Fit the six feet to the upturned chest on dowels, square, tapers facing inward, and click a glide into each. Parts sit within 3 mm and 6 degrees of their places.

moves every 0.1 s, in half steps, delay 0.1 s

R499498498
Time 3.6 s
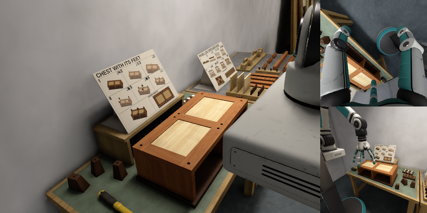C527 R630568445500600500435500424158t500410647i585472647m553573647r447573647l415472647e589443376

R494492499t500504500i496501500m498497500r502497500l504501500
R488482501t500507500i493502500m496494500r504494500l507502500
R466476505500504500500t500510500i491503500m494492500r506492500l509503500
R434476509500506500500t500510500i490503500m494491500r506491500l510503500
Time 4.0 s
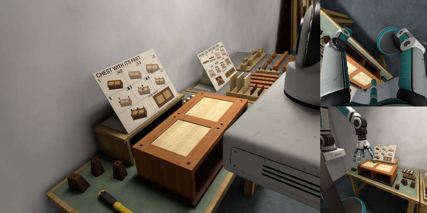C527 R625564446500600500433500426146t500419647i577475647m548566647r452566647l423475647e587442374

R408482514500508500500t500509500i490504500m494491500r506491500l510504500
R390488518500510500500t500506500i490504500m494491500r506491500l510504500
R384494520500512500500t500505500i490504500m493491500r507491500l510504500
R383498518500512500500t500505500i490503500m493491500r507491500l510503500
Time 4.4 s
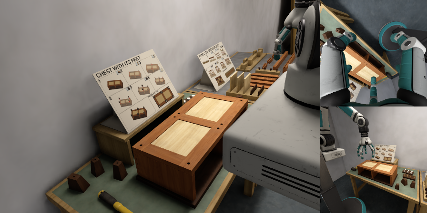C527 R601562449501600500427501431123t500427647i565479647m540555647r460555647l435479647e579440370

R383502518501514502500t500507500i489503500m493491500r507491500l510503500
R383506521500516503500t500508500i489503500m493491500r507491500l511503500
R383506521500516503500t500508500i489503500m493491500r507491500l511503500
R384508520501516502500t500508500i489504500m493491500r507491500l511503500
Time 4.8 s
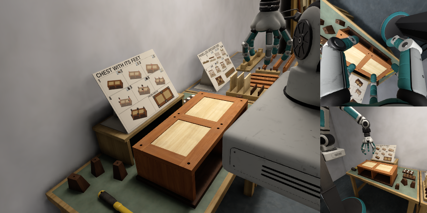C527 R579563453501600500421500439103t500435647i554482647m533546647r467546647l445482647e574440372

R384510520501516502500t500509500i489504500m493490500r507490500l511504500
R384510520500514503500t500509500i489504500m493490500r507490500l511504500
R384512520500514503500t500509500i489504500m493490500r507490500l511504500
R384514520501514502500t500509500i488504500m493490500r507490500l512504500
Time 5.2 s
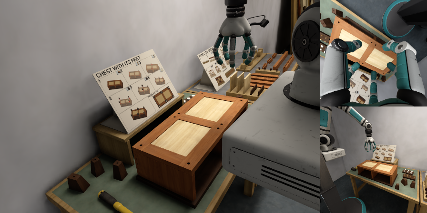C527 R553566458501600500414500449077t500446647i542487647m525535647r475535647l458486647e567442377

R386518521501512502500t500510500i488504500m493490500r507490500l512504500
R387522520501512502500t500511500i488504500m493490500r507490500l512504500
R396526518500510503500t500512499i488504499m493490499r507490499l512504499
R411530515500506503500t500512499i489503499l512504499
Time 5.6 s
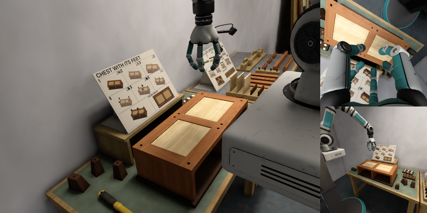C527 R528571462501600500410500456051t500459647i529491647m517524647r483524647l471491647e558447386

R438532511t500512500i494502500m496495500r504495500l506502500
R468528504501502502500t500511500i495501500m497496500r503496500l505501500
R488516501t500511500
Rt500504498i493502497m496494497r504494497l507502497
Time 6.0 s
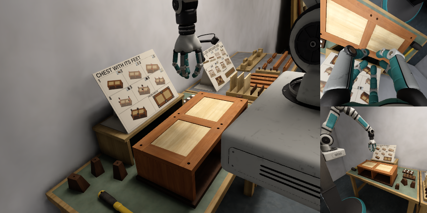C527 R519577464500600500409500458032t500473647i521493647m513518647r487518647l479493647e552451391

Rt500512494i480507489m488483489r512483489l520507489
Rt500502500i501500500m500501500r500501500l499500500
R502500499m503504503r497504503l495499503
Rt500498503i510497505m506508505r494508505l490497505
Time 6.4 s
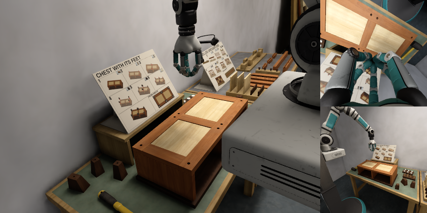C527 R519577464500600500409500458024t500478646i518494645m511515645r489515645l482494645e552451391

Rt500504498i494502497m496494497r504494497l506502497
R505498496t500513493i480506489m488483488r512483488l519506488
Rt500500501i502499501m501502501r499502501l498499501
hold
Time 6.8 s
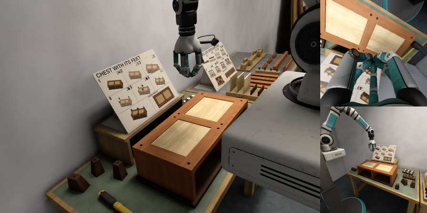C527 R519577463500600500409500458012t500483644i512495643m508510643r492510643l488495643e553451391

hold
hold
B500499500
B501494500
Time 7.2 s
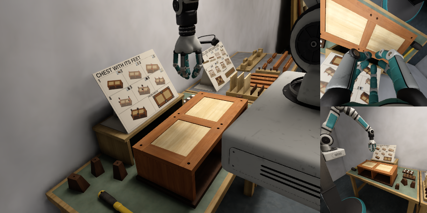C527 R519577463500600500409500458026t500479647i520493646m512517647r488517647l480493647e553451391

B502486500
B504475500
R506500505 B505465499
B506457499
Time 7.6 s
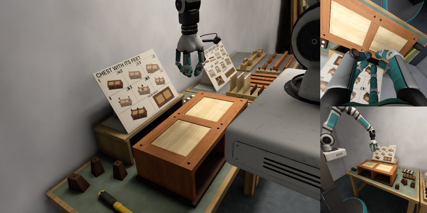C527 R526577474500600500409500458026t500479647i520493646m512517647r488517647l480493647e558451400

B507450499
B508444500
B509440500
B510437499
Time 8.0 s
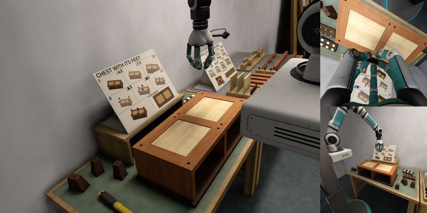C527 R538577492500600500409500458026t500479647i520493646m512517647r488517647l480493647e571451420

B510434499
B509433499
B509434499
B509437499
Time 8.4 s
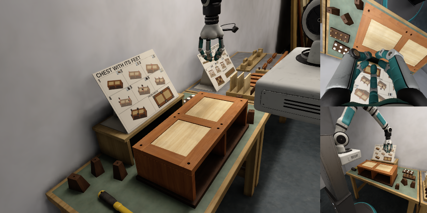C527 R555577518500600500409500458026t500479647i520493646m512517647r488517647l480493647e588451445

B509441499
B508447499
B507454500
B506461500
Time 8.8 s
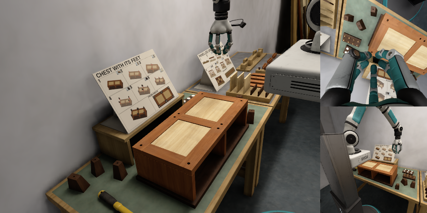C527 R568577539500600500409500459026t500479647i520493646m512517647r488517647l480493647e601451466

B504469499
B503478499
B502488500
hold
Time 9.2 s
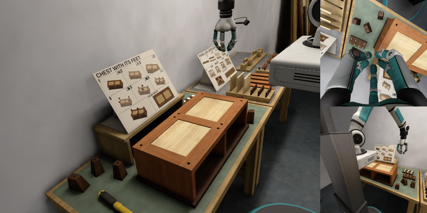C527 R574577547500600500409500459026t500479647i520493646m512517647r488517647l480493647e607451474

hold
hold
hold
hold
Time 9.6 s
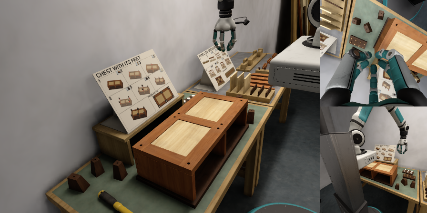C527 R573577547500600500409500459026t500479647i520493646m512517647r488517647l480493647e606451474

hold
hold
hold
hold
R502504499
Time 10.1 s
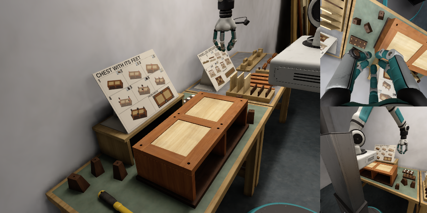C527 R573577547500600500409500459026t500479647i520493646m512517647r488517647l480493647e607451474

R502514499e500516500
R502526499e502530499
R502536499e500540500
R502544499e498542504
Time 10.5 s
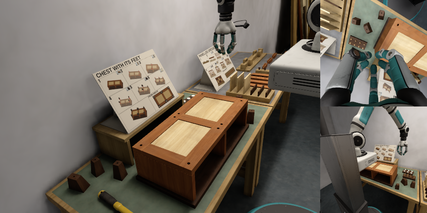C527 R573583547500600500409500459026t500479647i520493646m512517647r488517647l480493647e606456475

R502548499e496544505
R502544499e500542503
R503538498e500540500
R503538498e500540500
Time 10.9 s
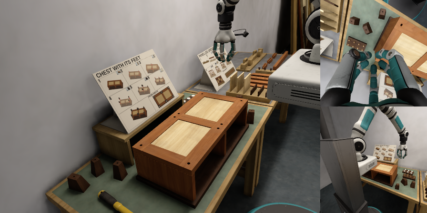C527 R573593547500600500409500459026t500479647i520493646m512517647r488517647l480493647e606466475

R502538499e500542500
R502540499e500542500
R502540499e500542500
R502538499e500542500
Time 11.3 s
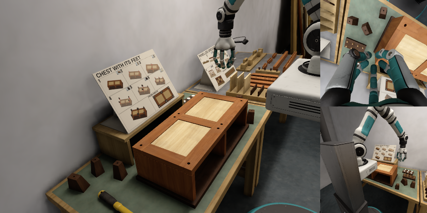C527 R574602547500600500409500459026t500479647i520493646m512517647r488517647l480493647e606475475

R502540499e500542500
R502538499e500542500
R502540499e500542500
R502540499e500542500
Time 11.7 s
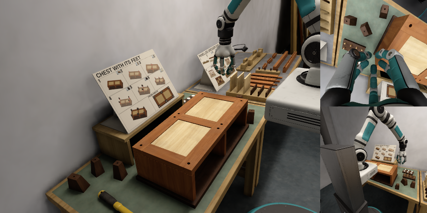C527 R573611547500600500409500459026t500479647i520493646m512517647r488517647l480493647e606484475

R502540499e500542500
R502534499e500540497
R502524499e502534493
R502512499e502520496
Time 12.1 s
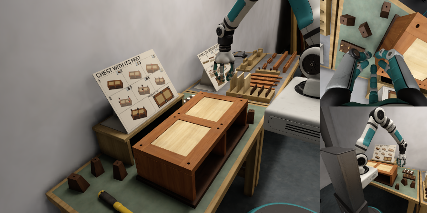C527 R574620547500600500409500459026t500479647i520493646m512517647r488517647l480493647e606493474

hold
hold
hold
hold
hold
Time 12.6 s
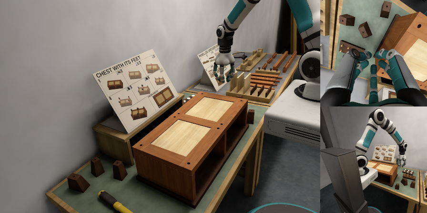C527 R573620547500600500409500459026t500479647i520493646m512517647r488517647l480493647e607493474

R496496505
R490496517
R479514536
R471540555
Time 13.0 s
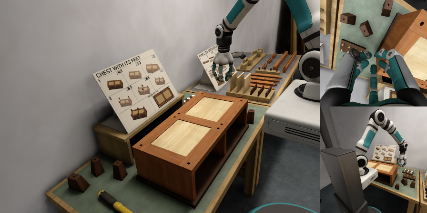C527 R570622553500600500409500459026t500479647i520493646m512517647r488517647l480493647e605496478

R463564568
R458580574500498500500
R460590570
R466594558
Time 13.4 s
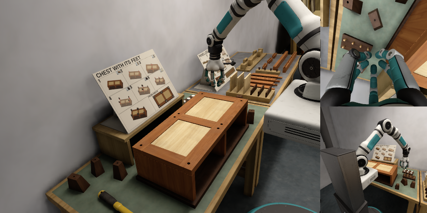C527 R562637567501600499409500458026t500479647i520493646m512517647r488517647l480493647e597513494

R477588540
R488576521
R494558509
R500544503
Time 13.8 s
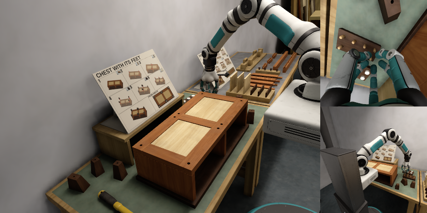C527 R558656573500600499409500458026t500479647i520493646m512517647r488517647l480493647e592527502

R502530499
R502518499
hold
hold
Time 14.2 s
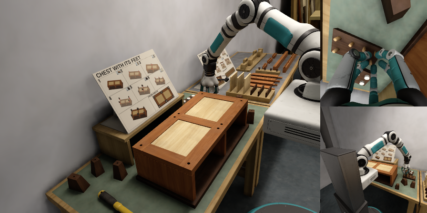C527 R559659573500600499409500458026t500479647i520493646m512517647r488517647l480493647e592530504

R502498499
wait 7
R499496498
hold
hold
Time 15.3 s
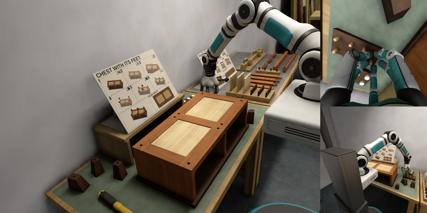C527 R558659573500600500409500458026t500479647i520493646m512517647r488517647l480493647e592530504

hold
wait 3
R500512493
R497526490
R498532491
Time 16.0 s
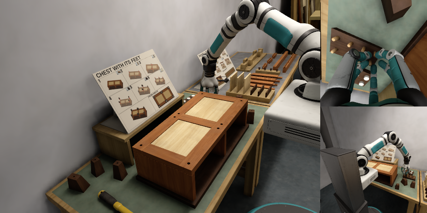C527 R558663572500600500409500458026t500479647i520493646m512517647r488517647l480493647e591531504

R501530494t500502500i499501500m499498500r501498500l501501500
R500522497501498502500t500505500i496502500m497496500r503496500l505502500
R500516497
Rt500505500i495502500m497495500r503495500l505502500
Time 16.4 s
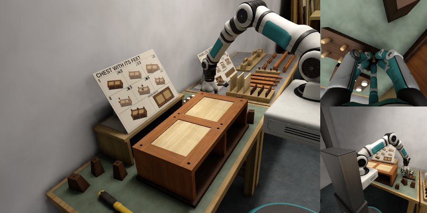C527 R558668572500600500410500457019t500483647i518494647m510515647r490515647l483494647e590535505

R502500499t500505500i495502500m497495500r503495500l505502500
Rt500505500i495502500m497495500r503495500l505502500
Rt500505500i495502500m496495500r504495500l505502500
Rt500505500i495502500m496495500r504495500l506502500
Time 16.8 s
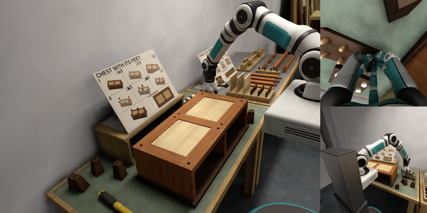C527 R558668572500600500410500457009t500488647i513496647m507510647r493510648l488496647e590535505

Rt500502499i494502499m496494500r504494500l506502499
Rt500500499i493502499m499499498r501499498l506502500
Rt500505497i495501496m495494495r504494495l506502496
Rt500510495i490503493m492490492r508490492l512504492
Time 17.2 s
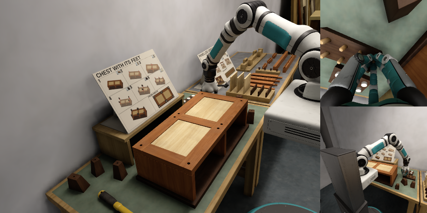C527 R558668572500600500410500457007t500488647i511497648m507509648r493509648l490497649e590535505

Rt500513493i485505489m489485489r511485489l517505487
Ri484505490m489484489r511485489l517505488
R502494499
R502488499m489485489
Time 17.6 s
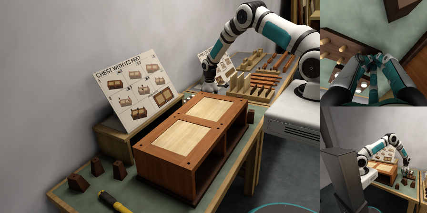C527 R558668572500600500410500457004t500490647i510497647m506508648r494508647l491497647e590535505

R500480500
R502474499
R500472497
R502474499
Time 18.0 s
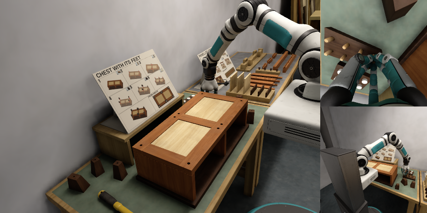C527 R558663572500600500410500457004t500490647i510497647m506508648r494508647l490497647e591531504

R502484499
R502494499
hold
hold
R500482497
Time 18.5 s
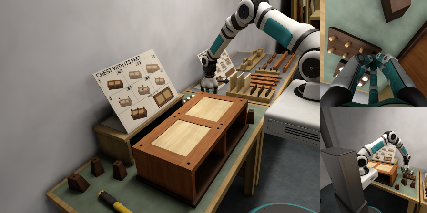C527 R558661572500600500410500457004t500490647i510497647m506508648r494508647l490497647e591530504

R499464496500498500500
R497434492500494500500
R493410488500490500500
R485392476500488500500
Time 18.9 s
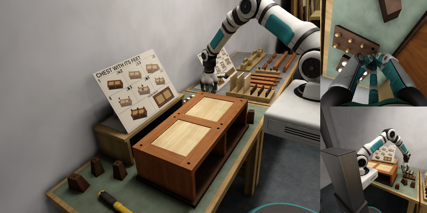C527 R557648570500600500412500453004t500490647i510497647m506508648r494508647l490497647e593521499

R477386462499486498500
R466392448499482498500
R458404434500480500500
R448418421500480500500
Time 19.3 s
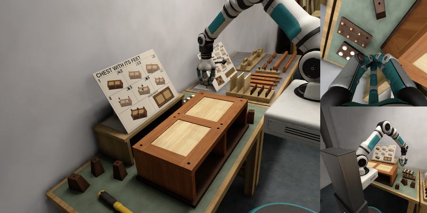C527 R548623557500600501419500441004t500490647i510497647m506508648r494508647l490497647e593506486

R441432412497480500500
R438448404497478500500
R435460401500478500500
R433470398500476500500
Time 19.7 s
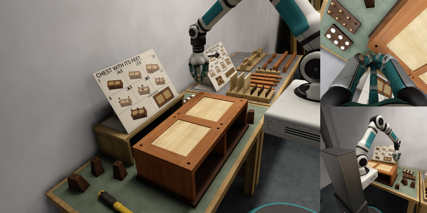C527 R536613539500600501429501430004t500490647i510497647m506508648r494508647l490497647e592497472

R432480396497476500500
R432488396497476500500
R432492396498476501500
R432496396498476501500
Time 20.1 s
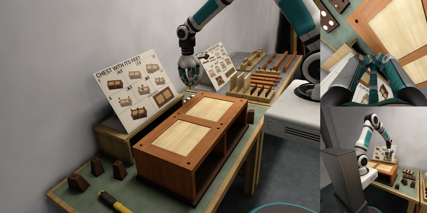C527 R518610513501600500445501416004t500490647i510497647m506508648r494508647l490497647e588494462

R432496396498474501500
R430496395498474501500
R432496396498476501500
R432496396498478501500
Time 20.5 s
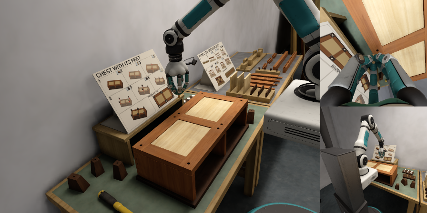C527 R504609493501600500460500408004t500490647i510497647m506508648r494508647l490497647e582495453

R432496396498478501500
R432498396498478501500
R432500396498480501500
R432500396498482501500
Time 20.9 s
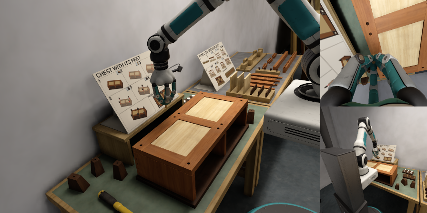C527 R486609467501600500477500403004t500490647i510497647m506508648r494508647l490497647e574498446

R432502396498482501500
R433506398498484501500
R434512399498486501500
R444518412498488501500m488485488r510486490l517504489
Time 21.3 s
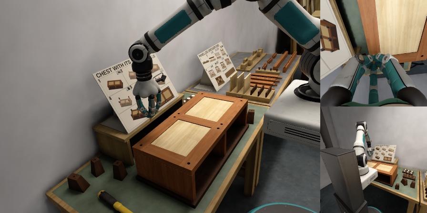C527 R471612444501600500489500401004t500490647i510497647m506508648r494508647l490497647e564505438

R454522429498492501500
R471528455498496501500
R486532475
R496528491
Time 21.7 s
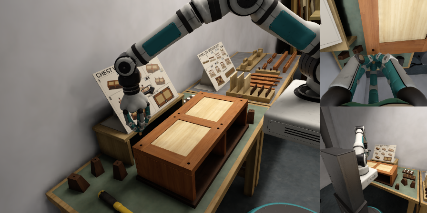C527 R465619435501600499492499400004t500490647i510497647m506508648r494508647l491497647e557512434

R502520499
R504512502
R504506502
hold
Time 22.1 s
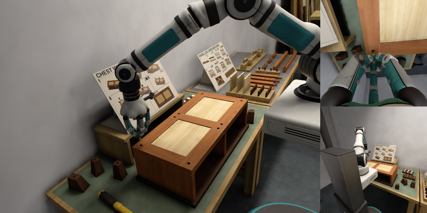C527 R465622435501600499492499400004t500489647i510497647m506508648r494508647l491497647e556514433

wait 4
R506498501
hold
hold
hold
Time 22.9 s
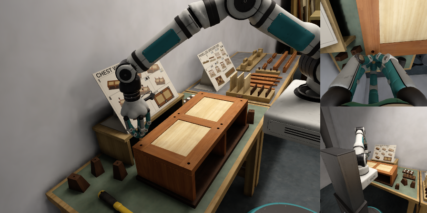C527 R465622435501600499492499400004t500489647i510497647m506508648r494508647l491497647e556514434

hold
hold
R503496500
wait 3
R503498500
hold
hold
R501516502
R500534503m489484488r510487490l517505489
R500530503
